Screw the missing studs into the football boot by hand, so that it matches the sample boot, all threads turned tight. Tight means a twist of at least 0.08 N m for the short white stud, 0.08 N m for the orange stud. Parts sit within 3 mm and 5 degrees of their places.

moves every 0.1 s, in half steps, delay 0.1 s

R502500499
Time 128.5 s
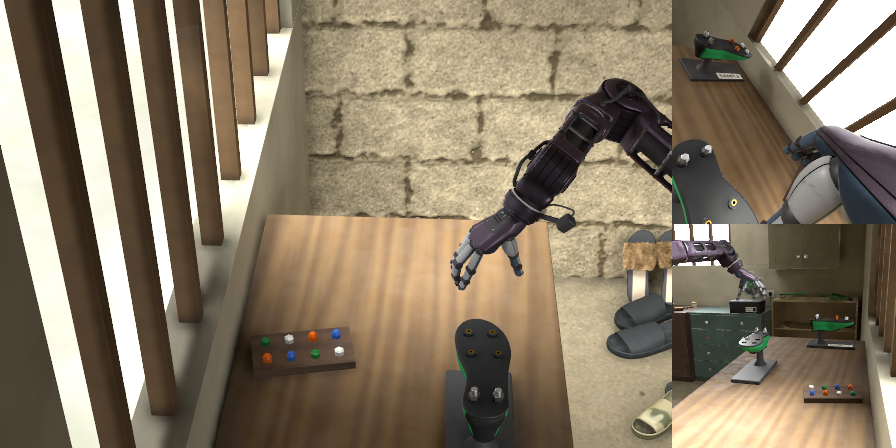C536 R553779602500600500404500472080t513490603i518589604m503590605r489590602l476588586e611740666

Rm500499500
Ri498500500m500484499r500491501l500498501
R500498498i496500500m500463488r500464495l502480506
Ri496500500m501453468r502446473l505455497
Ri497500500m502464463r502456456l506448473
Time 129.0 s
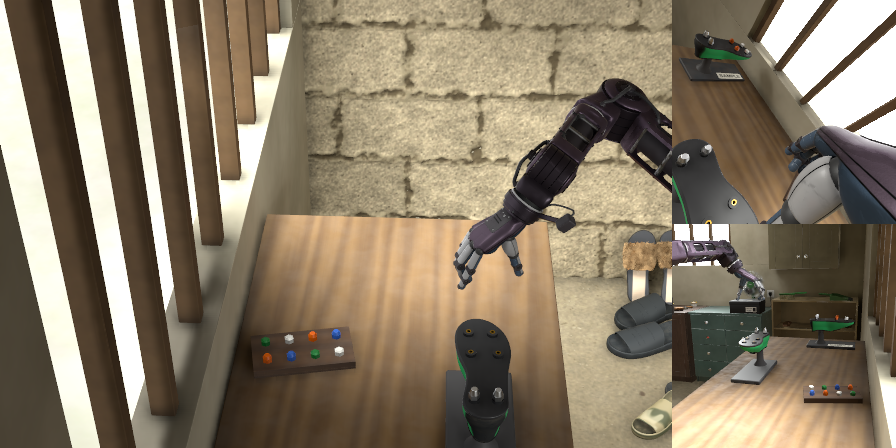C536 R553779602500600500404500472069t513490603i514589604m504553593r489554597l478566591e611740666

Rm502483472l504466460
Rm501496488
Rm500499494l500500488
Rm500500496r500500498l501500498
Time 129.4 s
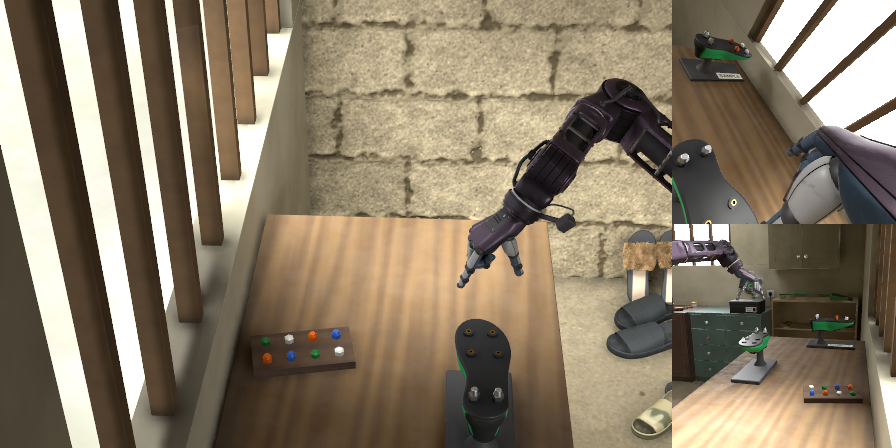C536 R553779602500600500404500472060t513489603i513589604m505537566r491533560l482532553e611740666

Rr500500498l501500498 B500498503
B499494512
Rr500500498 B497488524
Rl500500499 B495481536
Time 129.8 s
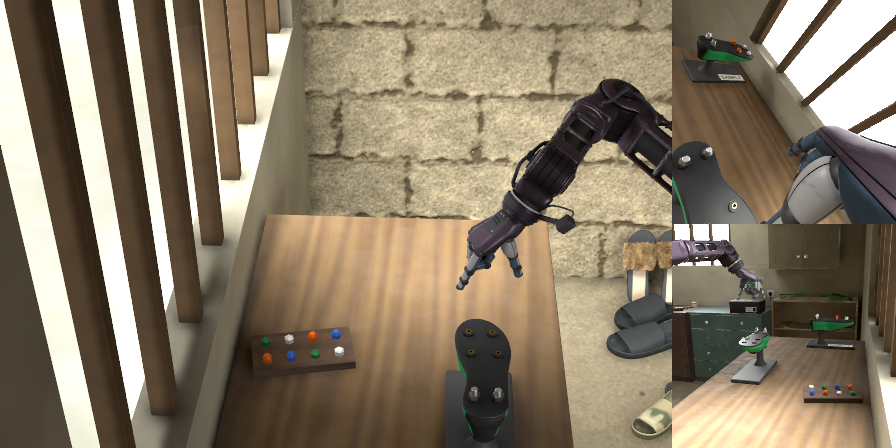C536 R552779600500600500405500469061t513489603i513589604m505537562r491533557l483532551e608741666

B495475546
Rr500501499 B495470555
B494466563
B493464569
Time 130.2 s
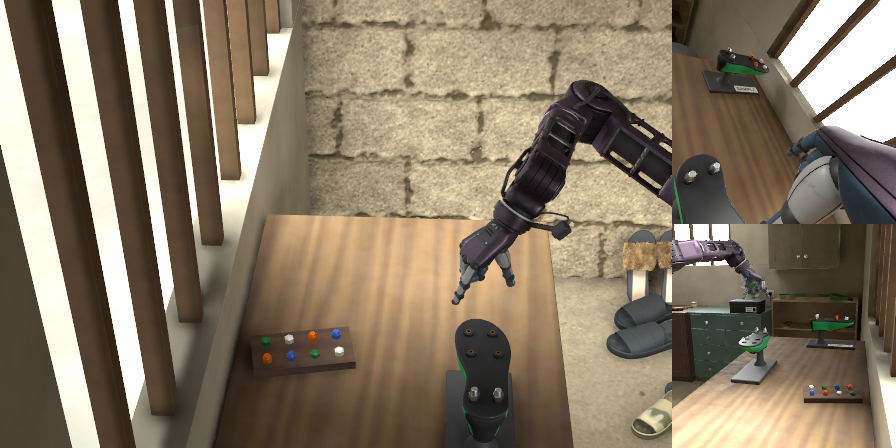C536 R548779592500600500410500456061t513489603i513589604m505537562r491533556l482532550e598741665

B493461574
B493459577
B493458579
B493460577
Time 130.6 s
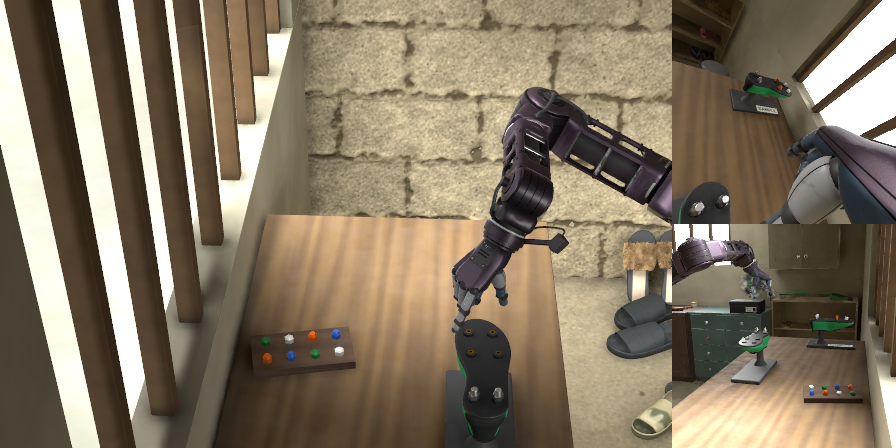C536 R546779576500600500424500435061t513489603i513589604m505537562r492534556l482532550e573741658

B494462572
B494464567
B494467561
B494472553
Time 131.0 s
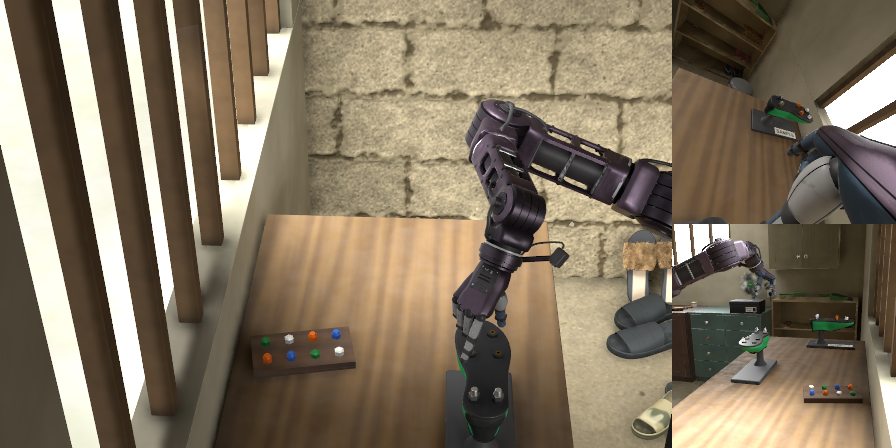C536 R546779564500600500438500422061t513489603i513589604m505537562r492534556l482532550e559740651

B495477544
B497484532
B498490521
hold
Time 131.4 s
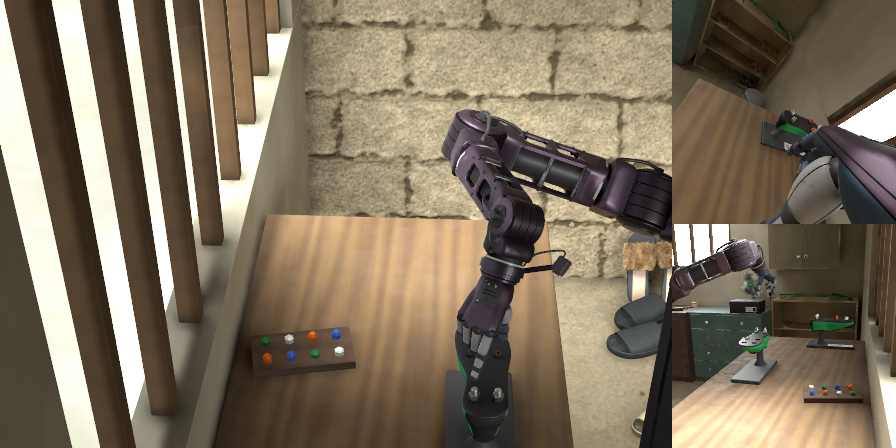C536 R548779556500600500448500415061t513489603i513589604m505537562r492534556l482532550e548740642

hold
hold
hold
hold
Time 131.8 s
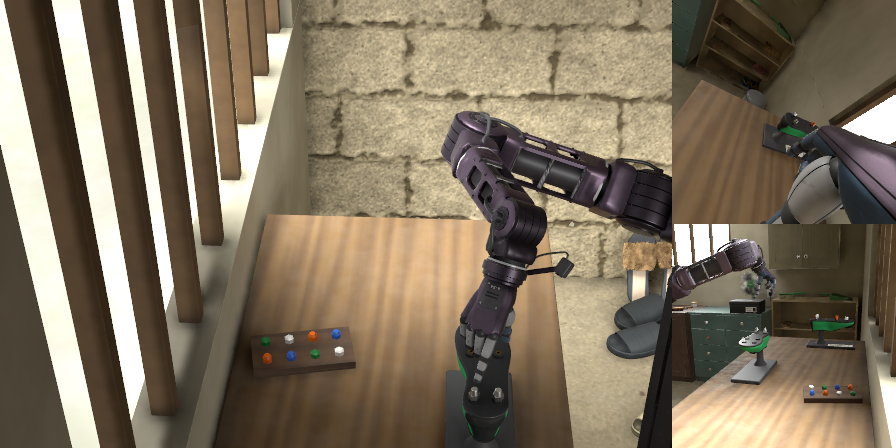C536 R548779556500600500448500414061t513489603i513589604m505537562r492534556l482532550e548740642

hold
hold
hold
R491500510500504500500t500510501i500490501
R476502523500508500500t500512501i500489501
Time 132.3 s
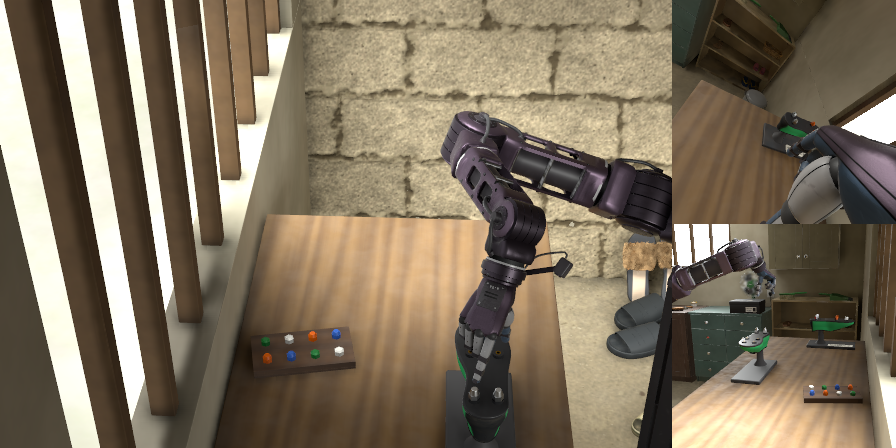C536 R547779556500600500447500415057t513491604i513586605m505537562r492534556l482532550e548741643

R460504538500512502500t500513501i500486501
R448506547498516501500t500512500i500487500
R435508559498520501500t500503500i500497500
R427508567500524502500t500512500i500489500m500500499r500500498l500501499
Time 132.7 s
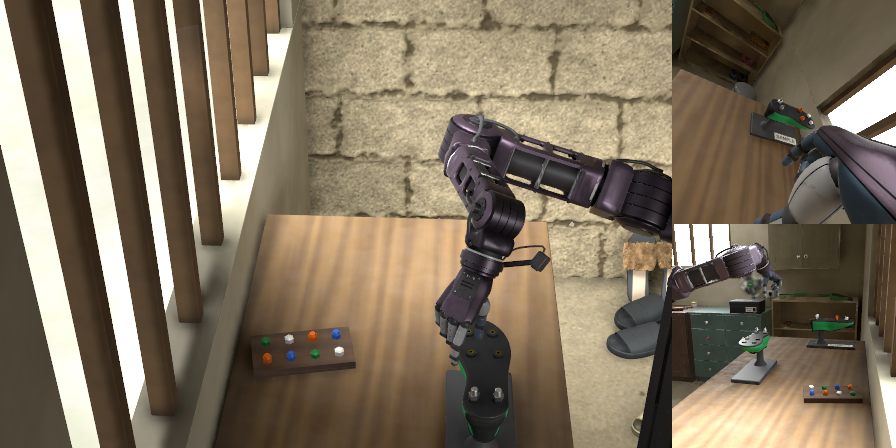C536 R536780566500600499438499422035t513506605i513570605m505537562r492534556l482532550e548748652

R424510570500524502500t500504500i500496500m500499500r500500499l500501500
R424514570500524502500t500503500m500500501
R424516568500524502500t500501500i500498500m500500501
R424516568500526502500t501514498i501485497m500500498r500500499l500500499
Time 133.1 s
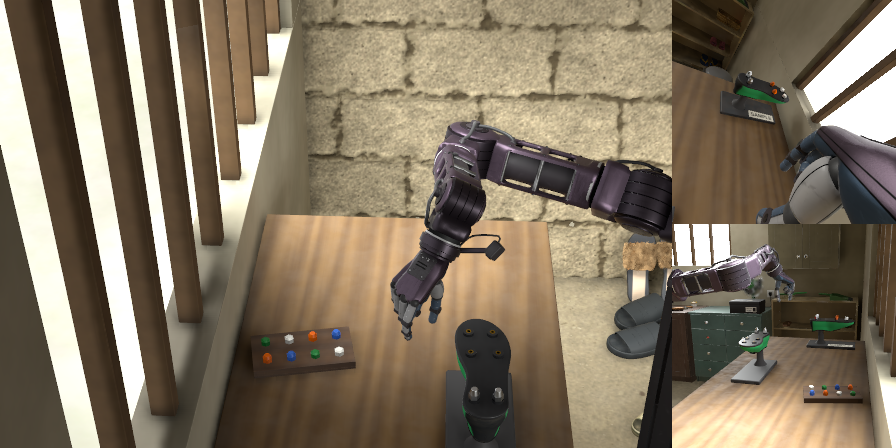C536 R519783581499600498425498434028t513511605i513566605m505536563r492534555l482533550e549758662

R424518568500524502500t500501500i500501500m500500499r500500501l500499500
R424520570500524502500
R424520568500524502500i499509501m500500501r500500501
R425522566501524504500
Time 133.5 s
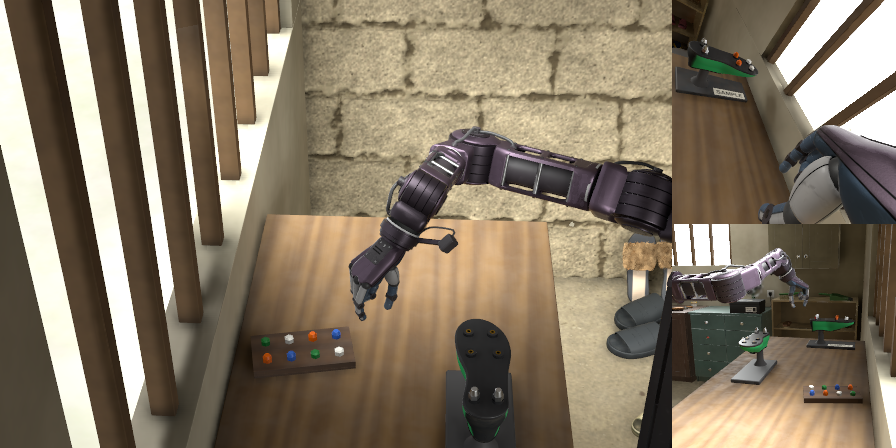C536 R502788596498600497414497448025t513513605i513566605m505536562r492534556l482532550e552764668

R425524566501524504500
R427526565500524502500
R425528565500524502500
R425530566499526504500
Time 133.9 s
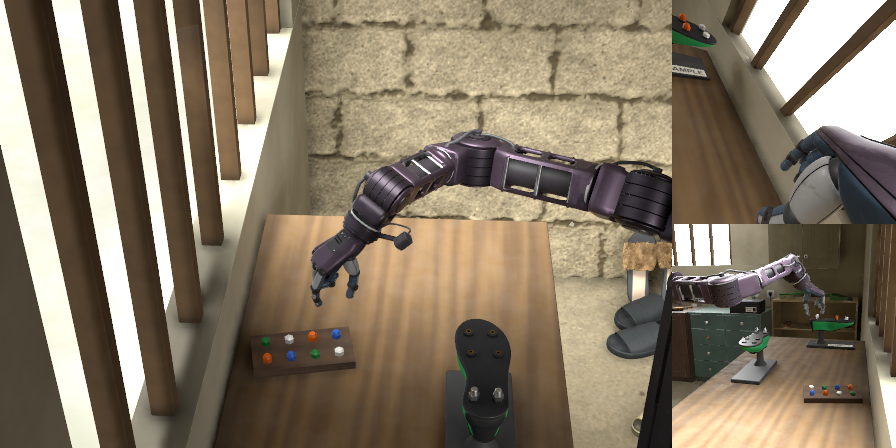C536 R486793611496600498407496464027t513512605i513567605m505536562r492534556l482532550e552766670

R425532566501526504500
R427532565501524504500
R428532563499522504500
R430534560500520502500
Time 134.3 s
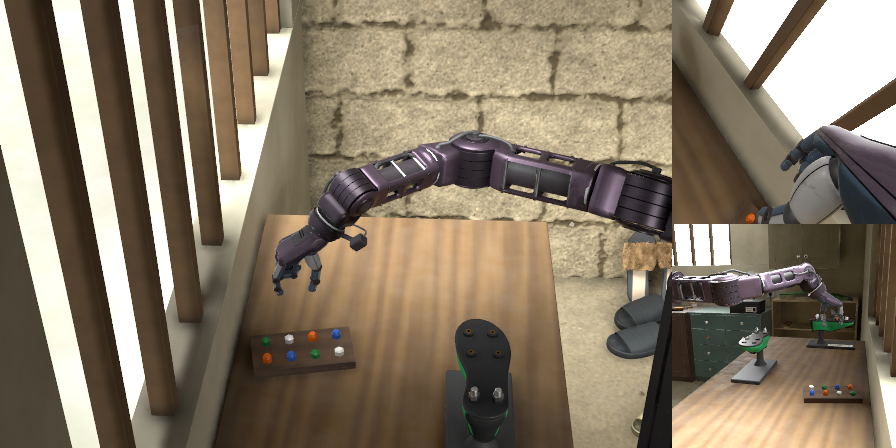C536 R469801625494600498402494481027t513512605i513567605m505536562r492534556l482532550e551765667

R438530553501512502500
R449524541
R464516531
R477510519
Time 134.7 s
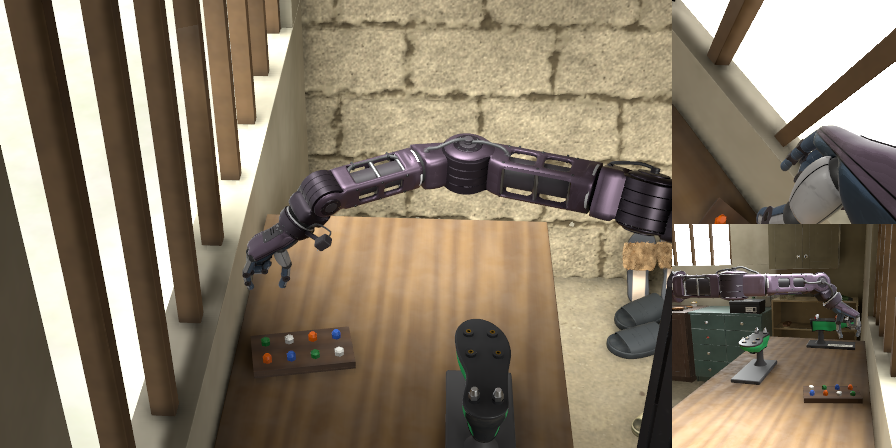C536 R458806635494600499401494487027t513512605i513567605m505536562r492534556l482532550e548763659

R490502508
hold
R502498499
hold
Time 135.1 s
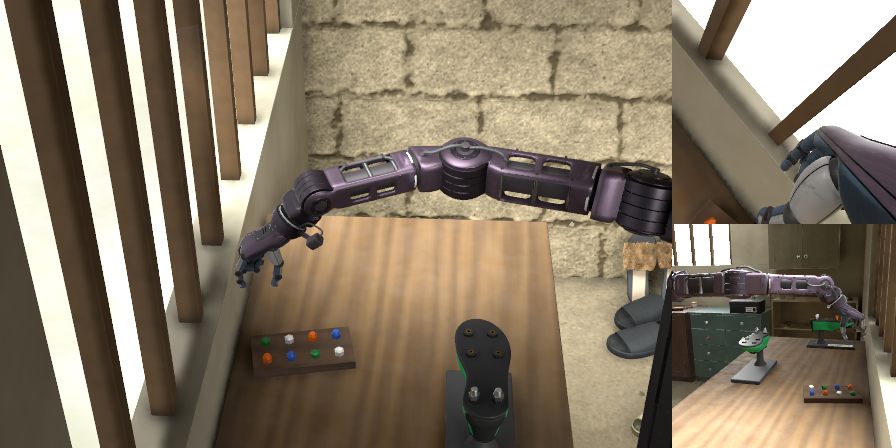C536 R456807637493600499401493486027t513512605i513567605m505536562r492534556l482532550e547762657

hold
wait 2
R507498497
R509498498
R509498498
